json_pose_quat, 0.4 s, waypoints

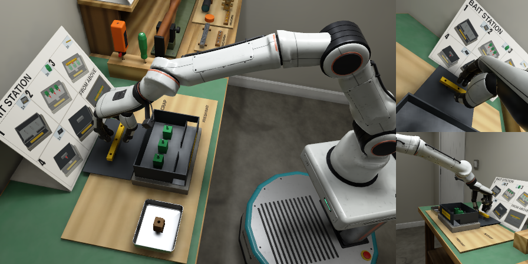R 818 -172 78, 6 -3 -100, 94 -34 7, 30, tips 21 41 177, 33 92 178, 9 92 178, -14 57 94, -30 55 85. Base. Camera 740 451 852, -17 -60 -78, -98 20 6
{"arm": {"position": [0.818, -0.172, 0.078], "rotation": [0.029, 0.818, 0.574, 0.019], "gripper": 0.030, "thumb": [0.021, 0.041, 0.177], "index": [0.033, 0.092, 0.178], "middle": [0.009, 0.092, 0.178], "ring": [-0.014, 0.057, 0.094], "little": [-0.030, 0.055, 0.085]}, "base": [0.000, 0.000, 0.000]}

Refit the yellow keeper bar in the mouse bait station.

{"arm": {"position": [0.818, -0.173, 0.065], "rotation": [0.029, 0.818, 0.574, 0.020], "middle": [0.009, 0.093, 0.178], "ring": [-0.014, 0.057, 0.095]}}
